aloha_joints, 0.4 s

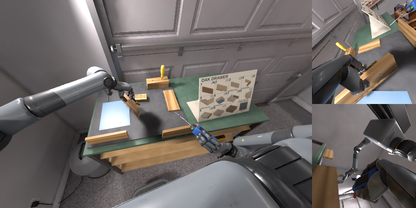R joints -9 92 -64 98 -141 -100 128, 279 -319 131, 93 35 8, -33 75 57, 36, tips 17 20 123, 26 71 125, 6 75 125, -14 68 121. L joints 73 44 -72 92 91 -52 -13, 622 -9 160, -2 4 -100, -32 95 5, 11, tips 17 -34 123, 25 -62 124, 6 -61 125, -14 -60 121. Torso joints 722. Base. Camera 143 -26 633, 61 -22 -76, -33 -94 0
[1.278, 0.772, -1.252, 1.599, 1.581, -0.900, -0.224, 0.12, 0.017, -0.034, 0.123, 0.025, -0.062, 0.124, 0.006, -0.061, 0.125, -0.014, -0.060, 0.121, -0.153, 1.609, -1.113, 1.707, -2.456, -1.738, 2.226, 0.38, 0.017, 0.020, 0.123, 0.026, 0.071, 0.125, 0.006, 0.075, 0.125, -0.014, 0.068, 0.121, 0.722, 0.000, 0.000, 0.000]

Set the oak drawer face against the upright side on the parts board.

[1.279, 0.755, -1.251, 1.571, 1.589, -0.902, -0.240, 0.00, 0.024, -0.075, 0.101, 0.023, -0.036, 0.111, 0.006, -0.047, 0.118, -0.015, -0.054, 0.119, -0.149, 1.608, -1.112, 1.704, -2.452, -1.732, 2.236, 0.23, 0.023, 0.064, 0.105, 0.024, 0.043, 0.115, 0.005, 0.057, 0.118, -0.016, 0.068, 0.121, 0.722, -0.003, 0.000, -0.117]
